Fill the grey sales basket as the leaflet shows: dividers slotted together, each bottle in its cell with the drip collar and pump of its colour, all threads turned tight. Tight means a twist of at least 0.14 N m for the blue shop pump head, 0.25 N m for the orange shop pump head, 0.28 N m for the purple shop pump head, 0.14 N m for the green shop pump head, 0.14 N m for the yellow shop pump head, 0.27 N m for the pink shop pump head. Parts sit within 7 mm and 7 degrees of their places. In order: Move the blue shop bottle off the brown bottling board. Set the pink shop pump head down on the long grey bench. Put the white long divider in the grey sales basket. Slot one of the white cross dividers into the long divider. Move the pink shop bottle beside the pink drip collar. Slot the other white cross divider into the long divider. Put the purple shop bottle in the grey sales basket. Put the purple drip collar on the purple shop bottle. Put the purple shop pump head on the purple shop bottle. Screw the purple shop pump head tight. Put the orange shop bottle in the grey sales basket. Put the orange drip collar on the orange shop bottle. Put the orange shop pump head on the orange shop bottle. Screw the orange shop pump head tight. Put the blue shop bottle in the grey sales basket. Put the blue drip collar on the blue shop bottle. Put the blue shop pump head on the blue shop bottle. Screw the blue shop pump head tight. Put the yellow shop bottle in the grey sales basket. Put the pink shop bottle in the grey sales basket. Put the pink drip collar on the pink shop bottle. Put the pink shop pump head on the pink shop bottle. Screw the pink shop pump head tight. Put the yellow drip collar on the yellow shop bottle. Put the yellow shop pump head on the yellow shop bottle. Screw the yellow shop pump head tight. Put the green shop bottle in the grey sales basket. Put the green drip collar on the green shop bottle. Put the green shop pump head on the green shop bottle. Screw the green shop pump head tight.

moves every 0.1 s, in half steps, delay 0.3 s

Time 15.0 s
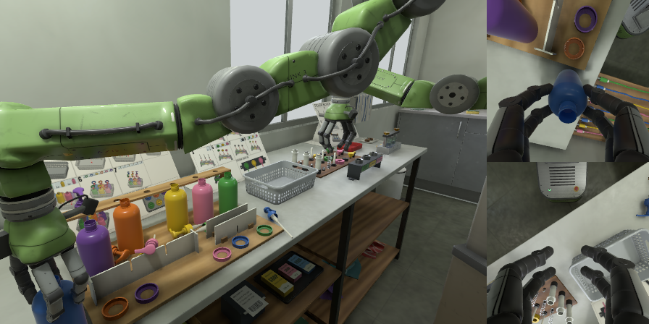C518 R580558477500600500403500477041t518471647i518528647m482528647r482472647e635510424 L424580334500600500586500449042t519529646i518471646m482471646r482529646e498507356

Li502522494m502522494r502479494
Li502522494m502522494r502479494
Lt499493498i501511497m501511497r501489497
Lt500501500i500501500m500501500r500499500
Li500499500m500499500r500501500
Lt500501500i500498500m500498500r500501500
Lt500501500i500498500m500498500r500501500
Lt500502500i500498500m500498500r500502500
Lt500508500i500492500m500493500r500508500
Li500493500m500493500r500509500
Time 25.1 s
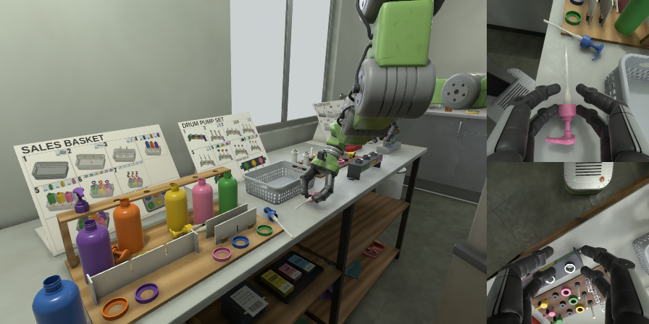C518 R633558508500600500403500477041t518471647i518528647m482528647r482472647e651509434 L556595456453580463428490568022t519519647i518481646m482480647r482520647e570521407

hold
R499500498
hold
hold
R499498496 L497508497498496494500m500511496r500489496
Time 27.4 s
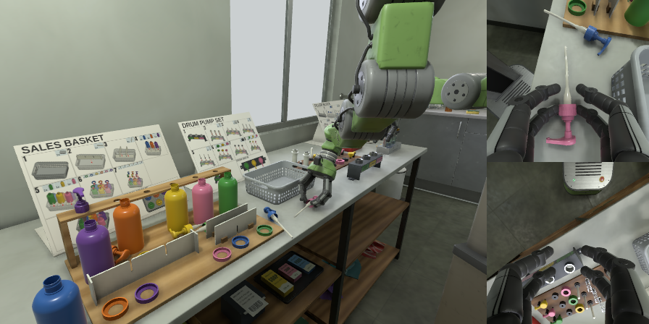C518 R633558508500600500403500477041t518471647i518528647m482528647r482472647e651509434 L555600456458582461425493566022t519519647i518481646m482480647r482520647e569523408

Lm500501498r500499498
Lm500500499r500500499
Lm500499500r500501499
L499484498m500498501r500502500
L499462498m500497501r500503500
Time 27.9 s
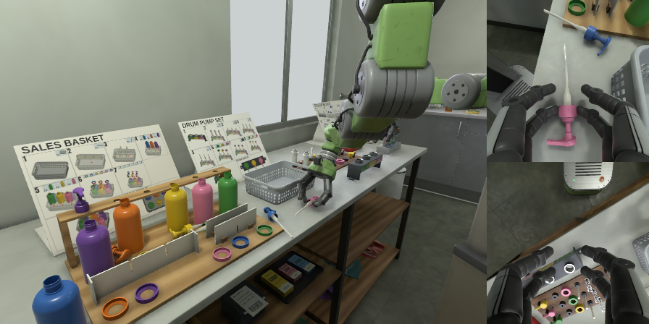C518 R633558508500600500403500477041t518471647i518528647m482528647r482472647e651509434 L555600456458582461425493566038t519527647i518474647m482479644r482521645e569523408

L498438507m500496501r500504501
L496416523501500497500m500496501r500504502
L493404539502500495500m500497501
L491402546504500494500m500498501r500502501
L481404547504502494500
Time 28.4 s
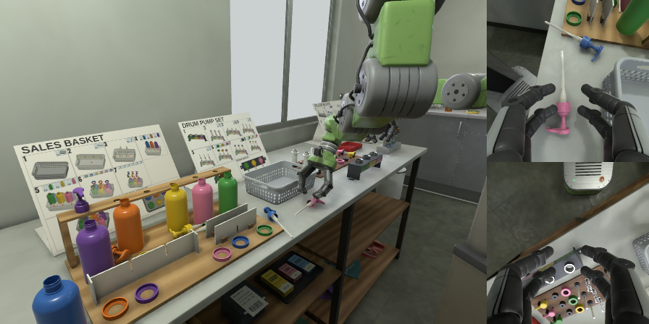C518 R633558508500600500403500477041t518471647i518528647m482528647r482472647e651509434 L555587459459583462425493566038t519527647i518473647m482475646r482525646e569517408

L466408546504502494500
R499498498 L445424541504502494500
L421444533505502492500
L402464523505502492500
L394484513506502494500
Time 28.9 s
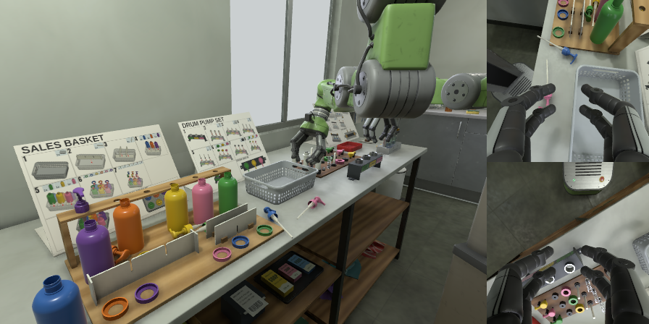C518 R633558508500600500403500477041t518471647i518528647m482528647r482472647e651509434 L547563472464587466426495567038t519527647i518473647m482473647r482527647e566503415

L388494509507502495500
L390498508507502495500
L391498505505502496500
L391500499505502496500
L390500491507502495500
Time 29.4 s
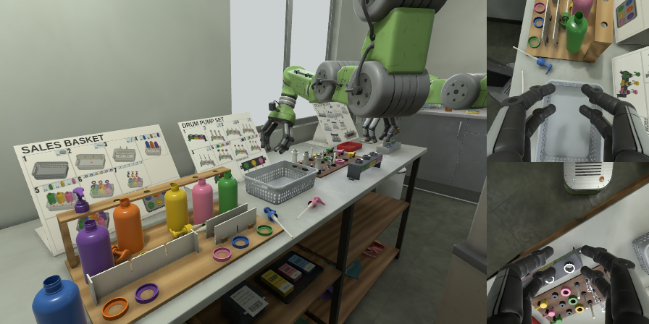C518 R633558508500600500403500477041t518471647i518528647m482528647r482472647e651509434 L521558476470591471427497568038t519527647i518473647m482473647r482527647e557502418

L391498482509502495500
L394498472509502495500
L395500464507502495500
L399498456507502495500
L404498447507502495500
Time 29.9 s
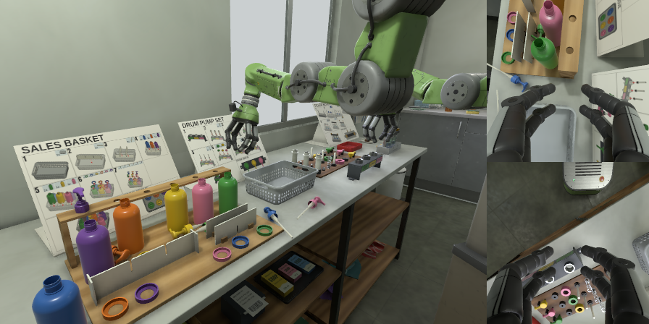C518 R633558508500600500403500477041t518471647i518528647m482528647r482472647e651509434 L488558474475594476427498569038t519527647i518473647m482473647r482527647e540502420

L410498439505502496500
L414498433505502496500
L420498425506502494500
L426498418506502494500
L434498411507502495500
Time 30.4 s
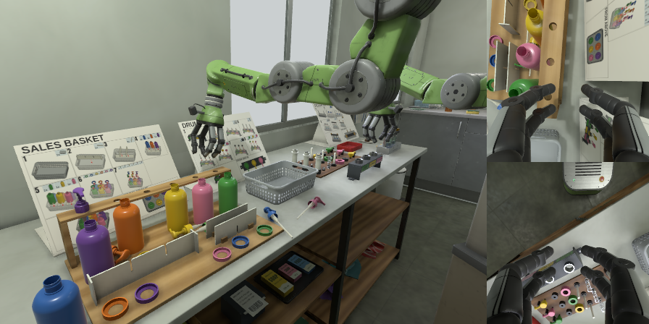C518 R633558508500600500403500477041t518471647i518528647m482528647r482472647e651509434 L462558460480596481428499570038t519527647i518473647m482473647r482527647e527502415

L442498406505502496500
L451496401505502496500
Re499502503 L462496397505500496500e483494453
L473498395504500494500
L478498391504502494500
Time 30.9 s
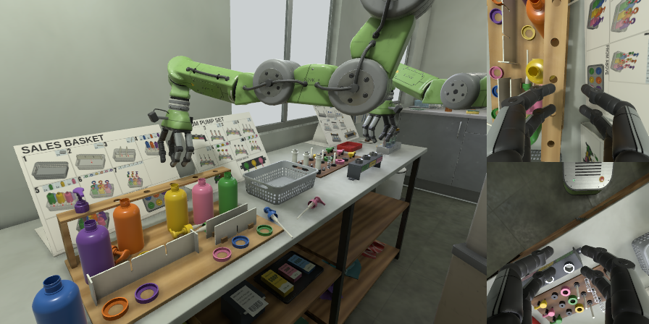C518 R633558508500600500403500477041t518471647i518528647m482528647r482472647e651509434 L445559438486598486430500571038t519527647i518473647m482473647r482527647e520502406

L483500389506502494500
L488504390506502494500
L495518393504502494500
L506532398504502494500
L517548407504502494500
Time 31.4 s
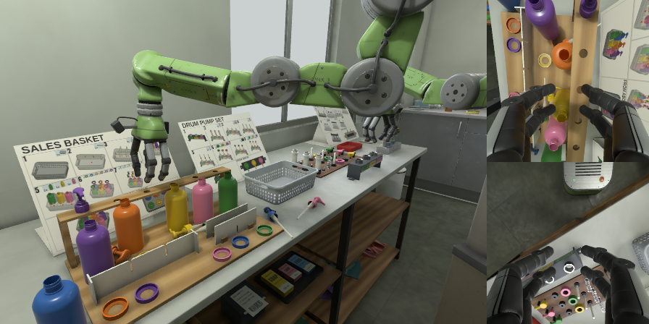C518 R633558508500600500403500477041t518471647i518528647m482528647r482472647e651509434 L437559406492599493431500572038t519527647i518473647m482473647r482527647e517501390

L528562418504500494500
L534572428504500494500
L534574436505502496500
L529564451503502497500
L521548469501500497500
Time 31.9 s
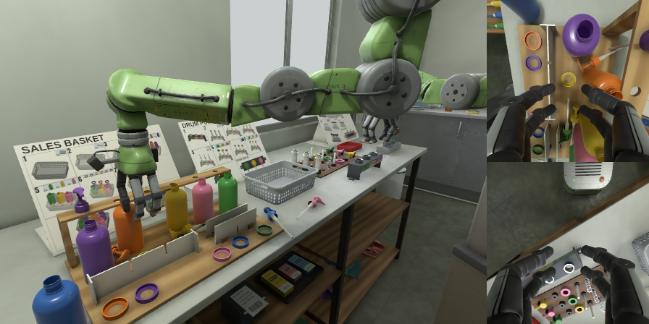C518 R633558508500600500403500477041t518471647i518528647m482528647r482472647e651509434 L442574382498600498432500573038t519527647i518473647m482473647r482527647e520508379

L512530485
L505512496
hold
hold
hold
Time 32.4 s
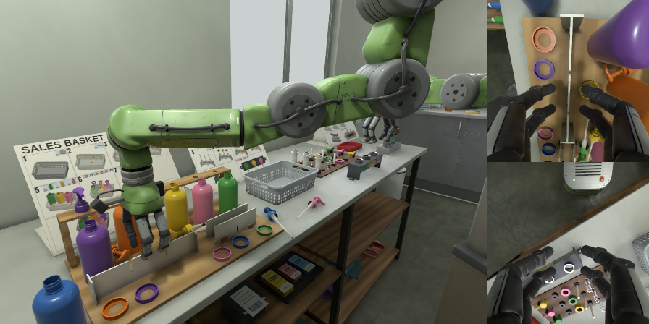C518 R633558508500600500403500477041t518471647i518528647m482528647r482472647e651509434 L446586374500600500432500574038t519527647i518473647m482473647r482527647e523513376

hold
hold
L504496499
hold
L504498499
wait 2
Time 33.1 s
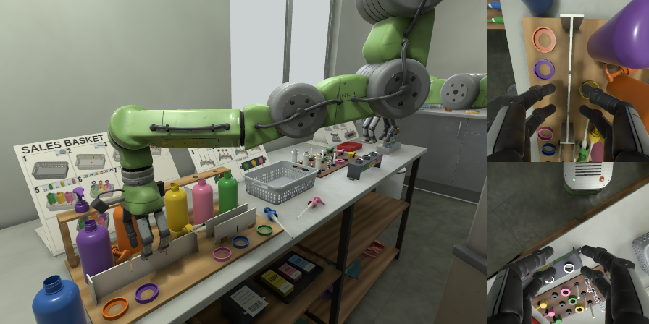C518 R633558508500600500403500477041t518471647i518528647m482528647r482472647e651509434 L446586374500600500432500574038t519527647i518473647m482473647r482527647e523513376

L502500499t500497500i500503500m500503500r500497500
L502502499t500491500i500508500m500508500r500492500
L502502499t500496499i500504499m500505499r500495499
L502504499t500487496i500518494m500519494r500481494
L503512501t500496500i500503500m500503500r500497500
L501522502i500502501m500502501r500498501
L501526502t500498500i500503500m500503500r500497500
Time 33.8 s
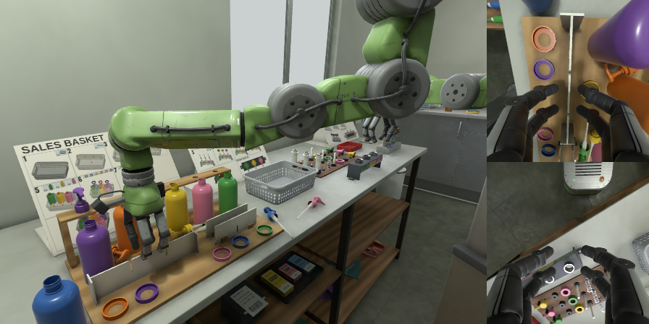C518 R633558508500600500403500477041t518471647i518528647m482528647r482472647e651509434 L446587375500600500432500574023t519520646i518481645m482481645r482519645e523513376

L502522499503500501500t500485494i500521491m500521491r500479491
L504514499t500498499i500502499m500502499r500497499
Lt500505502i500494503m500493503r500507503
Lt500509504i500489505m500489505r500511505
Lt500505502
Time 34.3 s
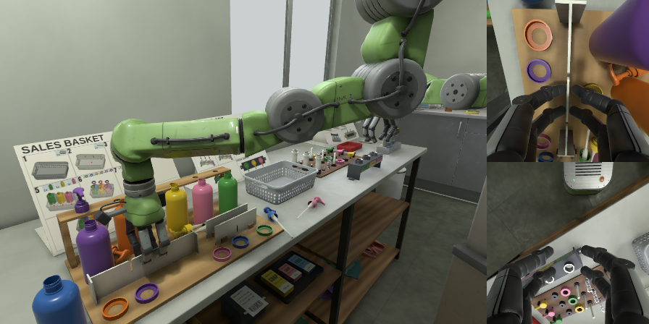C518 R633558508500600500403500477041t518471647i518528647m482528647r482472647e651509434 L446592375500600501432500573000t519509643i518493642m482493643r482508643e522516376

Lt500498501i500500501m500501501r500499501
Lt500494500i500505500m500506500r500494500
hold
Lt500494500i500506500m500506500r500493500
Lt500494500i500505500m500506500r500494500
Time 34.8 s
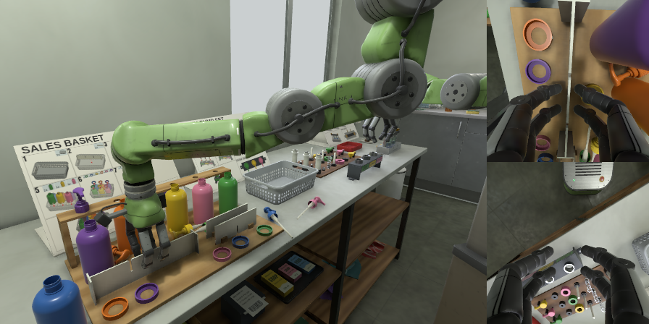C518 R633558508500600500403500477041t518471647i518528647m482528647r482472647e651509434 L446593375500600501432500573014t519514647i518485647m482485647r482515647e522516376

Lt500494500i500505500m500506500r500493500
L502494499t500495499i500506499m500506499r500494499
L502474499t500494497i500508497m500509496r500491496
L502452499t500484491i500524487m500525486r500476486
L501426504t500474483i500536474m500537473r500463473
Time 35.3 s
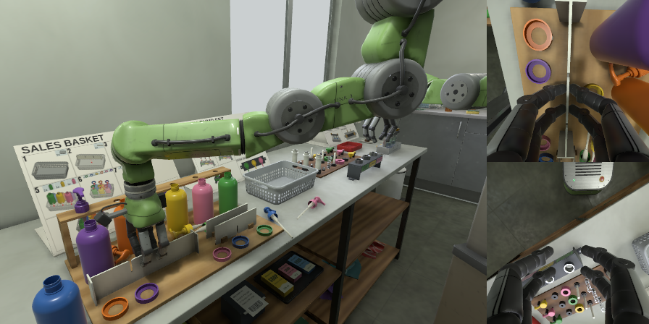C518 R633558508500600500403500477041t518471647i518528647m482528647r482472647e651509434 L446592375500600501432499573000t519507647i518491647m482491648r482508648e522516376

L503406508t500472481i500539470m500540469r500461469
L504396511m500539471r500461471
L503394514t500474482i500538472r500462471
L505398526499500498500
L509406542
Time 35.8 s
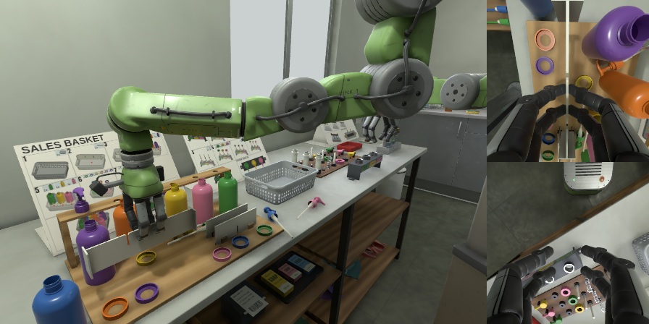C518 R633558508500600500403500477041t518471647i518528647m482528647r482472647e651509434 L446572377499600501432499573000t519505646i518493646m482493646r482506646e524509377

L512422564e496478523
L517442581e500484530
L521466594e503486533
L524482600e503492537
L526496601e503502537
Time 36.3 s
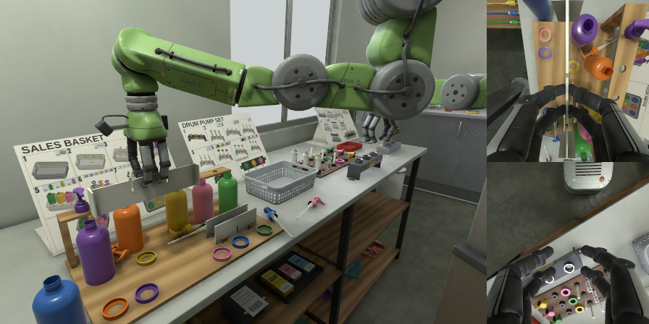C518 R633558508500600500403500477041t518471647i518528647m482528647r482472647e651509434 L449549391499600500432499573000t519505645i518493646m482493646r482506646e524501382

L528496600502498499500e505502537
Re500494500 L534498598
L538498599
L544498597
L549498593
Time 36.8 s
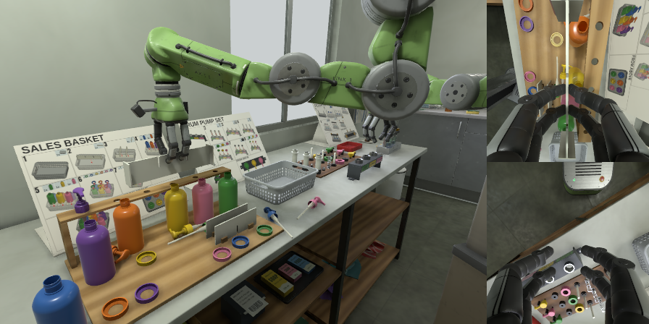C518 R633558508500600500403500477041t518471647i518528647m482528647r482472647e651509434 L456548419500600500431500573000t519505645i518493646m482493646r482506646e526500391

L552496590
L557496588
L562498584
L566498582
L570498577
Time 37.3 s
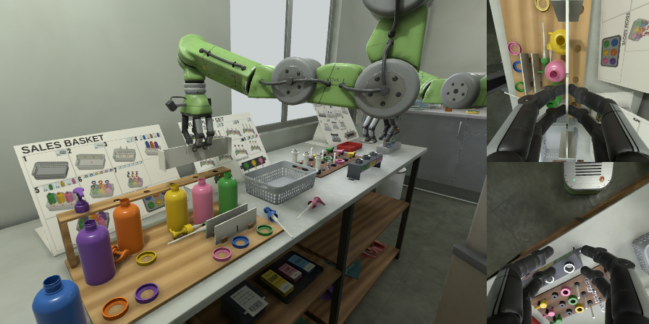C518 R633558508500600500403500477041t518471647i518528647m482528647r482472647e651508434 L467548443500600500431500573000t519505645i518493646m482493646r482506646e529501399

L574496575
L577496572t499474483i500539471
L581498566
L585498563
L588498560500498500500
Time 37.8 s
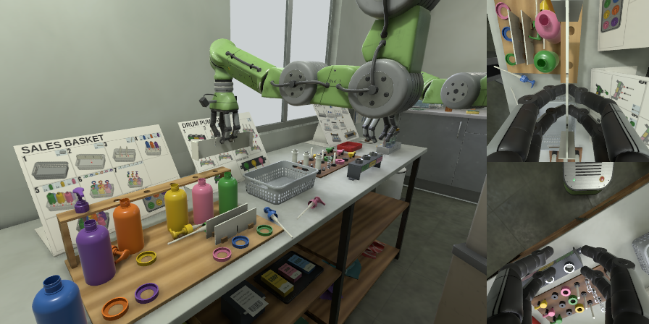C518 R633558508500600500403500477041t518471647i518528647m482528647r482472647e651508434 L486547465500600500431500573000t519505645i518493646m482493646r482506646e535502408

L588500555
L589506553
L588520549
L584538544
L574558535
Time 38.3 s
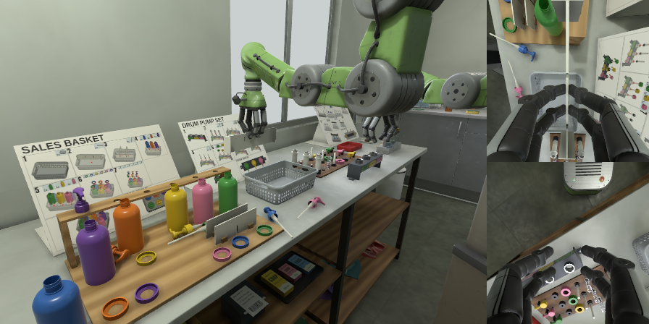C518 R633558508500600500403500477041t518471647i518528647m482528647r482472647e651508434 L512548484499600500431500572000t518505645i518493646m482493646r482505646e545505417

L565572526
L557578517
L550574514
L532560507
L516542503
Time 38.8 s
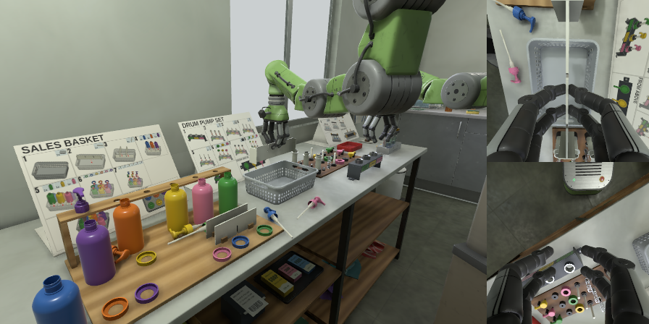C518 R633558508500600500403500477041t518471647i518528647m482528647r482472647e651508434 L531565494499600499431500572000t518505645i518493646m482493646r482505646e552514420

L506520500
hold
Lt500475484m500539471r500462472
hold
hold
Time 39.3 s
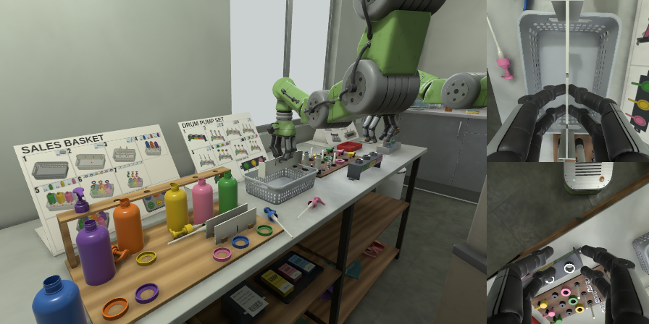C518 R633558508500600500403500477041t518471647i518528647m482528647r482472647e651508434 L536575495500600500431500572000t518505645i518493646m482493646r482505646e554519420

hold
L499500496
hold
hold
L499498498
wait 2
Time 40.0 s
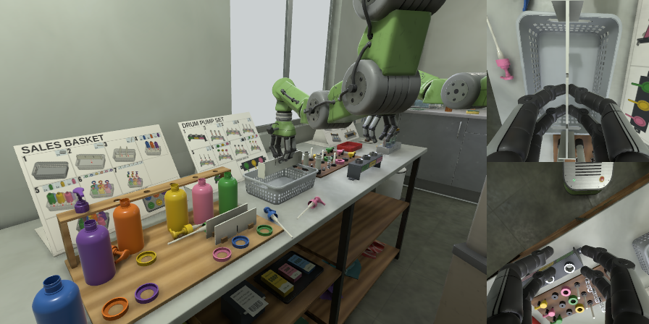C518 R633558508500600500403500477041t518471647i518528647m482528647r482472647e651508434 L536575495500600500431500572000t519505645i518493646m482493646r482506646e554519420

L501520497499502498500
L502544499497504499500
L502560499
L502562499
L501552497502500499500
L499538498
L499526498
